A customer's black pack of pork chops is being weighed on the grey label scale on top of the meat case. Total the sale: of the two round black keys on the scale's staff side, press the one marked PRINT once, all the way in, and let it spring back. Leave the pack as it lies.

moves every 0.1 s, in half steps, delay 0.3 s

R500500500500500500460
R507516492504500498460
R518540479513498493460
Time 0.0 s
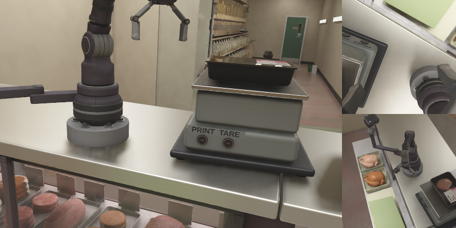C516 R493508412500600500410500457092e461470447

R530568468523498488460
R537590459532496480460
R541600459538496473460
R541604463541496467460
R538602471541498465460
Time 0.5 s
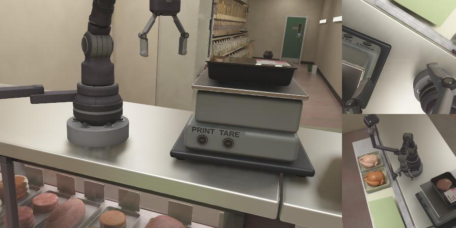C516 R496515409503600508410506456068e462472442

R536598479539498465460
R535596487537500463464
R533594492537500463500
R530590500537500463500
R530586506537500463500
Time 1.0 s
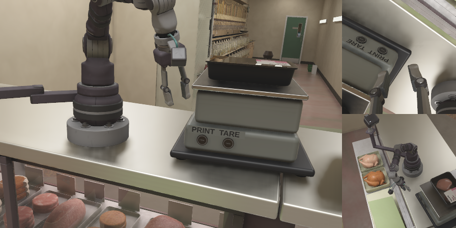C516 R503533403521592532415533459027e462484424

R529580514535502463500
R528574522535502463500
R526560526531502464500
R524546528526502470500
R516530521518502477500
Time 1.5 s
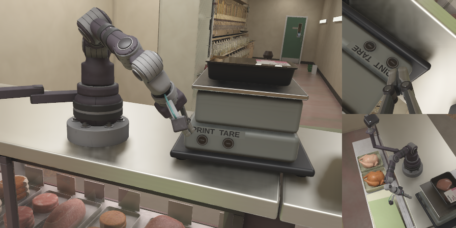C516 R509553404544571555429565473000e460503413

R509518513
R504508506504500494500
hold
hold
hold
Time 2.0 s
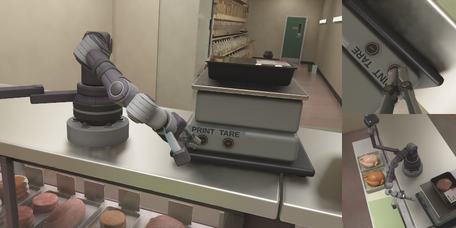C516 R513560408555554564442580484000e458516411

R509510511
R516518521
R518520529
R516518533
R512510533
R510506531
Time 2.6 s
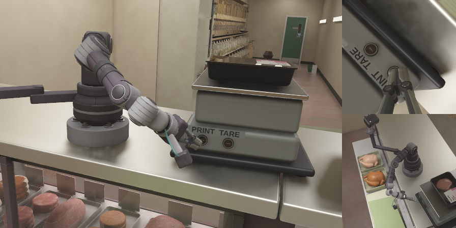C516 R514562409555553564442580484000e459517411

R506502527
R504500520
hold
hold
hold
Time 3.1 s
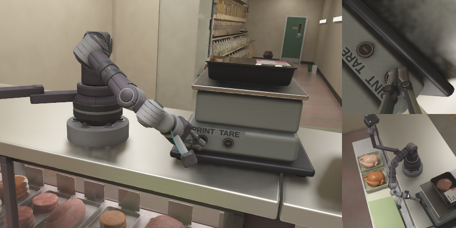C516 R517564416555553564442580484000e458515411

hold
R495492484500502500540
R491484461498506498540
R483472439496512498540
R476464426494514498540
R471452428494514498540
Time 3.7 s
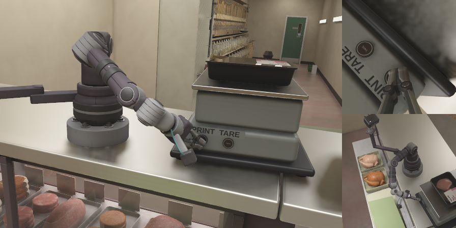C516 R517564416556554563441580484000e457514411

R469444437496512498540
R473446462500506496540
R479454486504500496540
R488470499504498498540
R494484504502498498540
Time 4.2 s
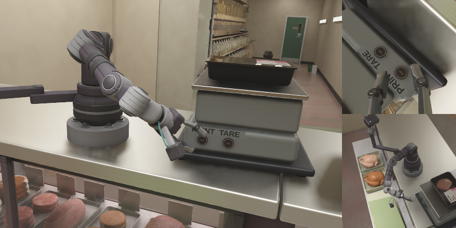C516 R512556403562555557442580486035e455513410

hold
hold
hold
hold
hold
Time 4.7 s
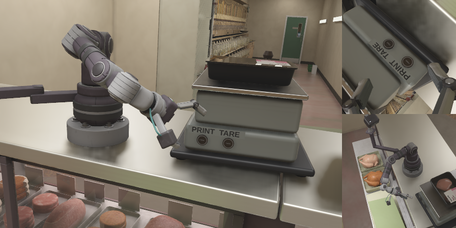C516 R510550401562553558443581488079e452511410

hold
hold
hold
hold
hold
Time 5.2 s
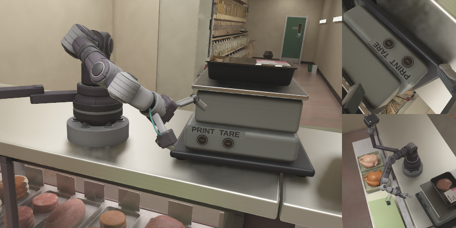C516 R510550401563553558443581488092e452511410

hold
hold
hold
hold
hold
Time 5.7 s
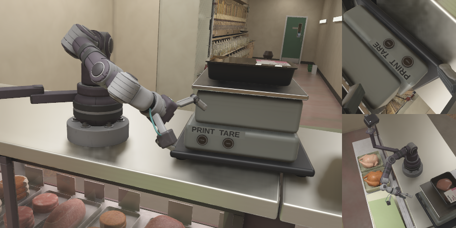C516 R510550401563553558443581488092e452511410

done
